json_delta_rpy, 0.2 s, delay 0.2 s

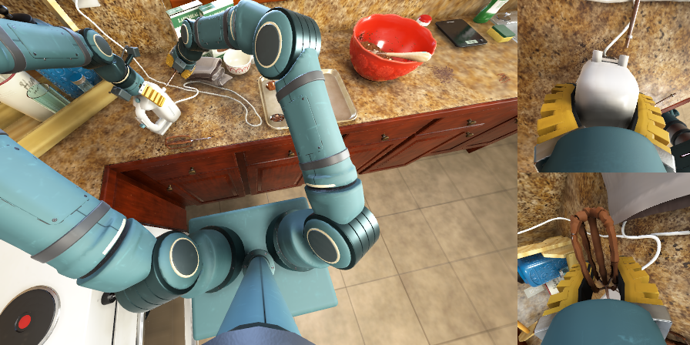R 724 167 129, 42 56 -71, -32 -64 -70, 28. L 599 270 122, 21 -15 -97, -57 -82 0, 66. Camera 67 -11 575, 38 -7 -92, -19 -98 0

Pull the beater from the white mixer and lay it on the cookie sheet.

{"right": {"position": {"x": 3.5, "y": -2.4, "z": 0.5}, "grip": 0.07}, "left": {"grip": 0.64}}
